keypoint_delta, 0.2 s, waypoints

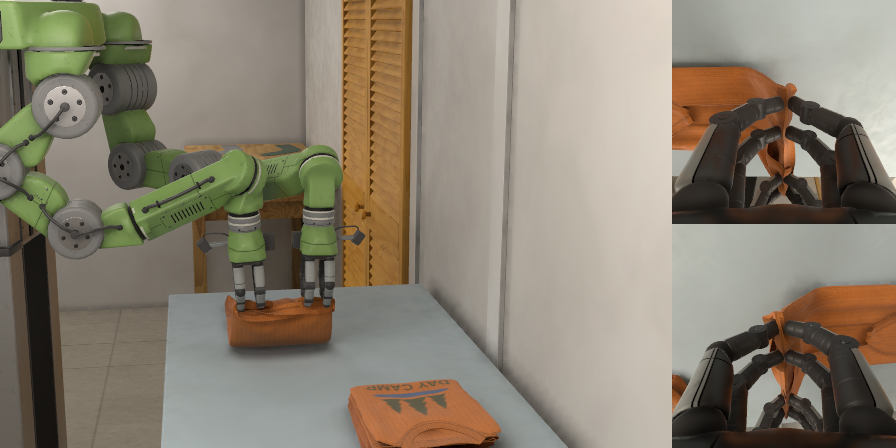R -163 529 1762, 4 99 9, -15 -9 98, 1, tips 19 -10 144, 18 7 143, -18 7 143, -18 -8 143. L -39 529 1783, -3 100 -2, 16 -2 -99, 1, tips 19 10 144, 18 -7 143, -18 -8 143, -18 8 144. Base. Camera 1425, 0 21 98, 100 0 0

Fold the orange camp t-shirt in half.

R498487517498499504500500495t500523487i500470481m500469481r500531480 L497487519499499498500500489t500477487i500529482m500531481r500468480 B500500500
